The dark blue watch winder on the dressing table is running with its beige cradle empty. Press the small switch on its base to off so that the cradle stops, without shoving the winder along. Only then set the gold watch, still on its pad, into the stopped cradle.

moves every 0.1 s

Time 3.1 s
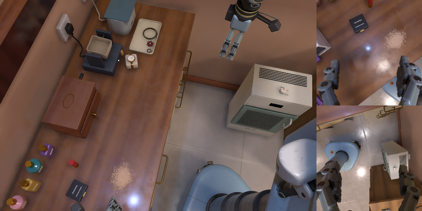C566 R560671380500600501543499590104e639622387 L452711247475590535579499561104e533688193

hold
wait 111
R490502504499498503500 L500498500
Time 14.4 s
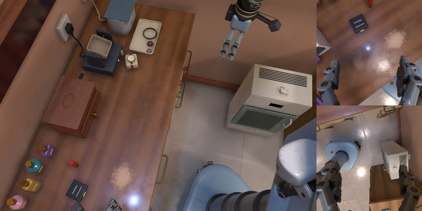C566 R560671380500600501543499590104e639622387 L452711247475590535579499561104e533688193

R477504508498495506500 L500496500
R463508513497492509500 L500494500
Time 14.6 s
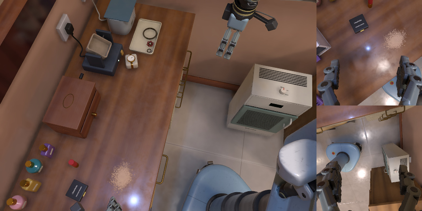C566 R558671381497600500541501591104e636633385 L452711247475590535579499561104e532688193

R453510516497490512500 L500492500
R448511517498489513500 L500489500
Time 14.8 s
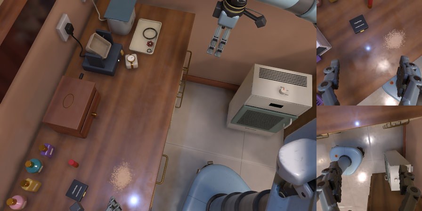C566 R550673384490599496535507593104e627647382 L452710247475590534579499561104e532688193

R447511517499488514500 L500487500
R447511517499488515500 L499485500
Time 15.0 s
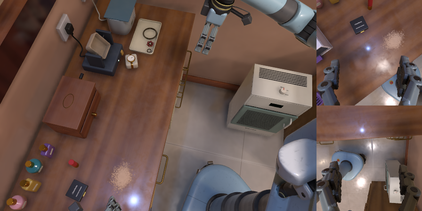C566 R536676388479598492524513596104e618656378 L452706247474590535579499561104e531687193

R447511518500489515500 L499484500
R447510519500490515500 L500484500
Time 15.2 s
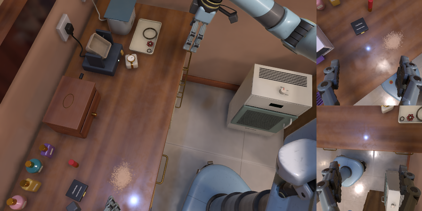C566 R525678392470595489514516598104e609661375 L452703247474590535579499561104e529687193

R447510519500490515500 L500484499
R448510519501490516500 L500483499
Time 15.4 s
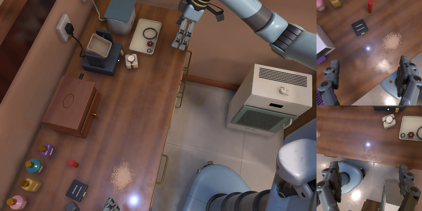C566 R514681396462591485505518598104e601663372 L452700247474590535579499561104e528686193

R448510518502490516500 L500484500
R448509519503491516500 L500485501
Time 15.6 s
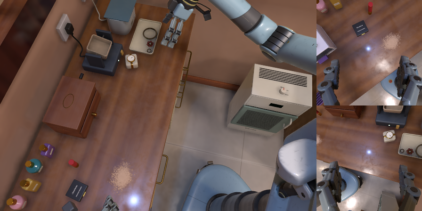C566 R503683400453587482495518598104e593663370 L452696247474590535579499561104e526686193

R448509519503491516500 L500486500
R448509519503492517500 L500488500
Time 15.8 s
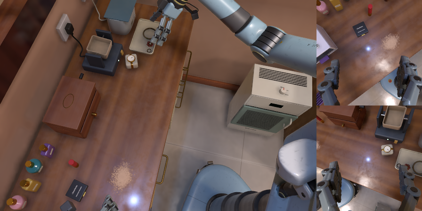C566 R492685404446581480486515598104e585661369 L452693247474590535579499561104e525685194

R450509518503493516500 L501490500
R459507516503494513500 L500493500
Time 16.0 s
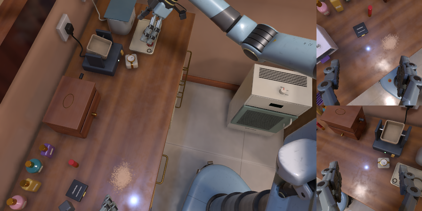C566 R482687408438575477479512597104e576657368 L452691247474590535579499561104e523685194

R470505512503496510500 L500495500
R484502506
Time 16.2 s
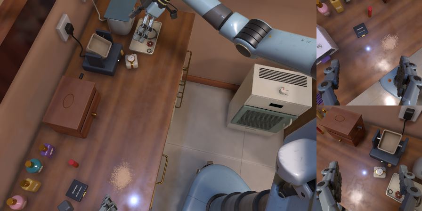C566 R475688410434571475474509596104e570653368 L452690247475590535579499561104e523684194

hold
R501499501501501501500
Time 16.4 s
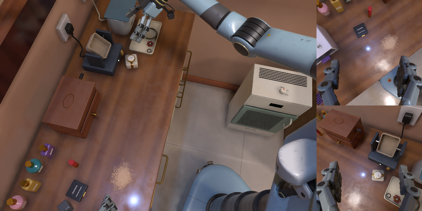C566 R474688410433570476474508596104e569652368 L452690247475590535579499561104e523684194

R501500501
hold
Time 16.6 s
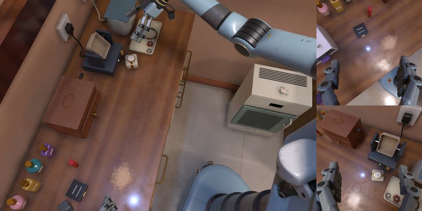C566 R474688410432570476474508596104e570652368 L452690247475590535579499561104e523684194

hold
L500500499
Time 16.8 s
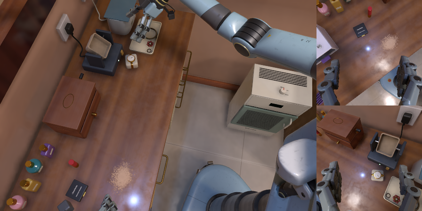C566 R474689411432569476474508596104e570652368 L452690247475590535579499561104e523684194

R500502500e499502500 L500503499e500503499
R500508500e499508500 L501508500e500509500
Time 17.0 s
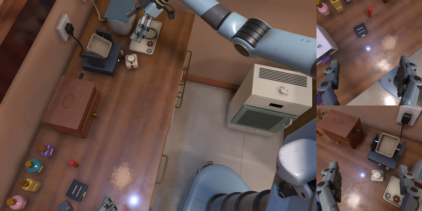C566 R474689411432569477474507596104e570653368 L452691247475590535579499561104e523685194

R500515500e500515500 L501514500e500515500
R501520500e500520500 L500519500e500519500
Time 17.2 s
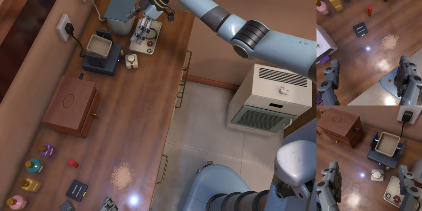C566 R474691411432569476474507596104e569656368 L452693247475590535579499561104e523688194

R501523500e500522500 L500524500e501521499
R501526499e499522500 L500526499e503523499
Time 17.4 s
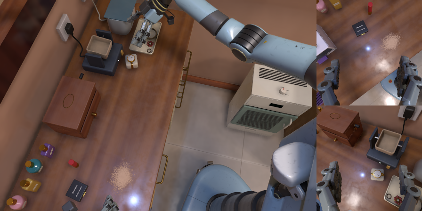C566 R474697411432569476474508596104e570660368 L452699247475590535579499561104e523692194

R500522499e499522500 L501522499e501521499
R500519500e500521501 L500519500e499521500
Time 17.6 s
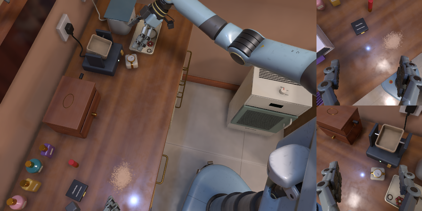C566 R474703411432569476474508596104e570665368 L452704247475590534579499561104e524697193

R500519500e500521501 L500519500e499521500
R501521500e500522501 L500521500e500521500
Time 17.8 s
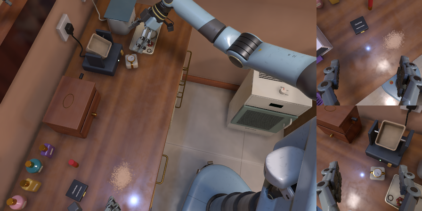C566 R474707411432569476474508596104e570669368 L452708247475590535579499561104e524701194

R501520500e500522501 L501520500e499521500
R501520500e500522501 L501520500e499521500
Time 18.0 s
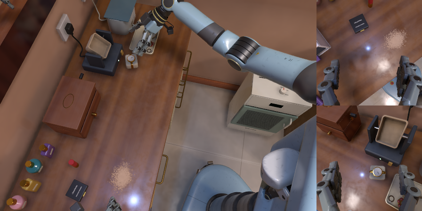C566 R474711411432569476474508596104e570674368 L452713247475590534579499561104e524705193

R500520500e500522501 L500519500e499521500
R500519500e500522501 L500519499e498521499
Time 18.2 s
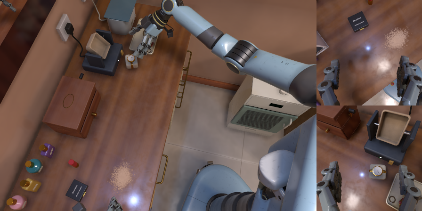C566 R474716411432570476474508596104e570679368 L452717247475590535579499561104e523710193

R500519500e500522501 L500520499e498521499
R501520499e500523501 L500521500e499521500
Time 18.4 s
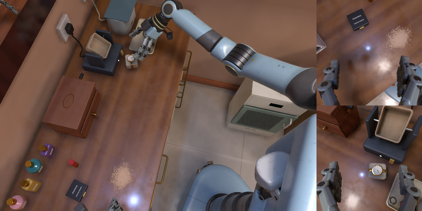C566 R474720411432570476474508596104e570684369 L452721247475590534579499561104e523714193

R501519499e500522501 L500519500e498521500
R500519500e500522501 L501518500e498521500
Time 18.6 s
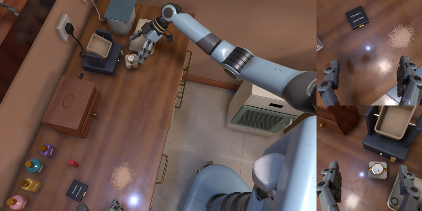C566 R474724411432570476474508596104e570689369 L452726247475590535579499561104e523719193

R500520500500500500500e500522501 L501520499e498521499
R500520500e500523501 L500521500e499522499
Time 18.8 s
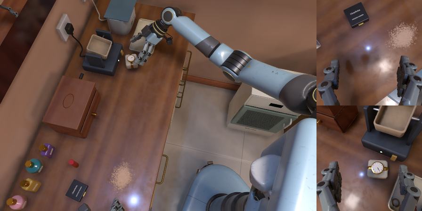C566 R474728411432570476474508596104e570693369 L452730247475590534579499561104e523723193

R500519500e500523501 L500520500e498522500
R500520500e501524501 L501520500e498522500
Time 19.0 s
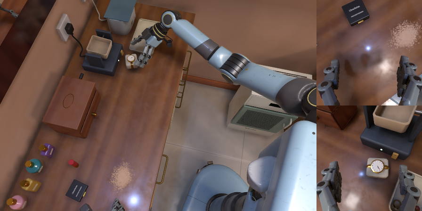C566 R474733411432570476474508596104e570698369 L452734247475590535579499561104e523728193

R500518499e501524502 L501518500e497521499
R501513499e501523502 L500513500e494520500
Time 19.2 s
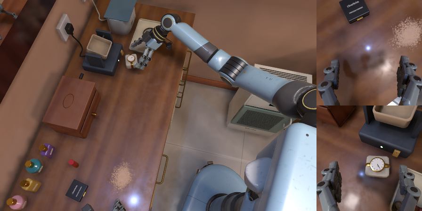C566 R474737411432570476474508596104e571704370 L452738247475590534579499561104e522732193

R501506500e501515502 L500507500e495513500
L500502500
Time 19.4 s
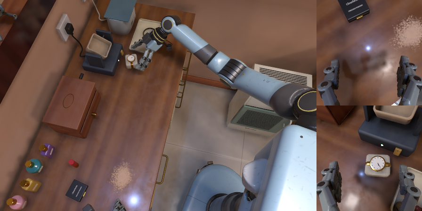C566 R474739411432570476474508596104e571708370 L452740247475590535579499561104e521736193

R500499500
hold
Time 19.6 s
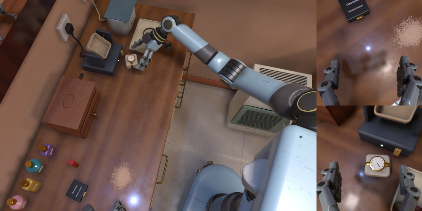C566 R474738411432570476474508596104e571707370 L452740247474590535579499561104e521735193

hold
hold
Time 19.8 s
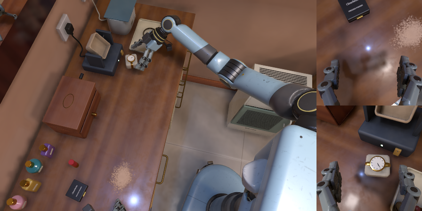C566 R474738411432570476474508596104e571707370 L452740247475590535579499561104e521735193

hold
hold
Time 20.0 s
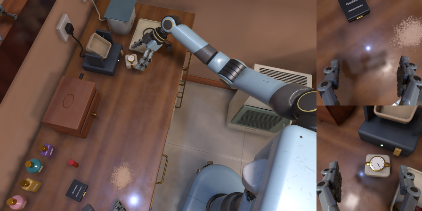C566 R474738411432570476474508596104e571707370 L452740247475590535579499561104e521735193

hold
hold
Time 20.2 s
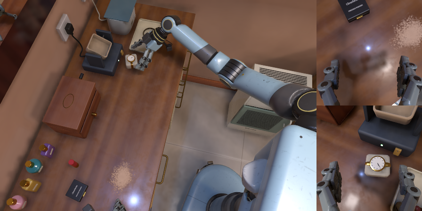C566 R474738411432570476474508596104e571707370 L452740247475590535579499561104e521735193

R495507499
R489515498
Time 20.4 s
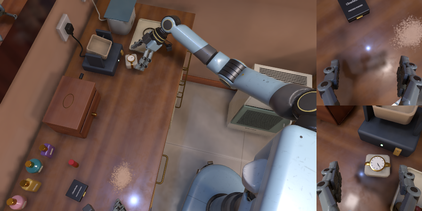C566 R473739411432570476474508596104e570707370 L452740247475590535579499561104e521735193

R485520497
R485521498
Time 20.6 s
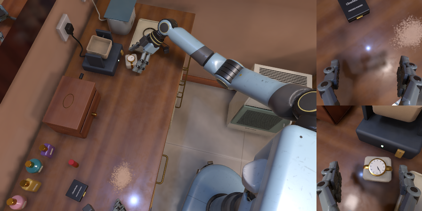C566 R470744410432570476474508596104e567706369 L452740247475590535579499561104e521735193

R488516499
R491511499
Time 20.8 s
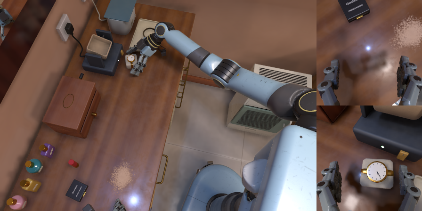C566 R467747410432569476474508596104e563704368 L452740247475590535579499561104e521736193

R492507500
R492505501
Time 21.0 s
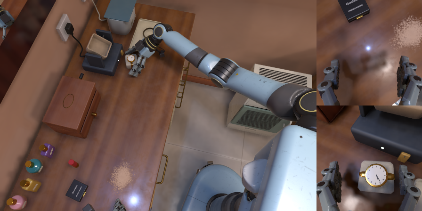C566 R466749410432569476474508596104e561702368 L452740247475590535579499561104e521736193

R493504502
R494503501
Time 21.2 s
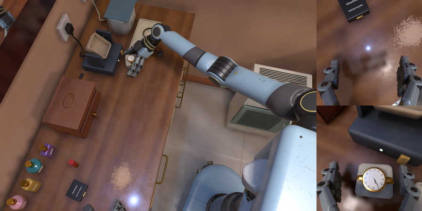C566 R464750410432569476474508596104e558699368 L452740247475590535579499561104e521735193

R496502500
R497501499500499500500
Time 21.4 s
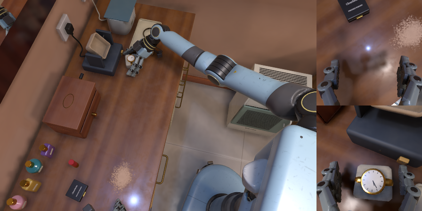C566 R463751410432570476475508596104e557698368 L452740247475590535579499561104e521735193

hold
R499499499
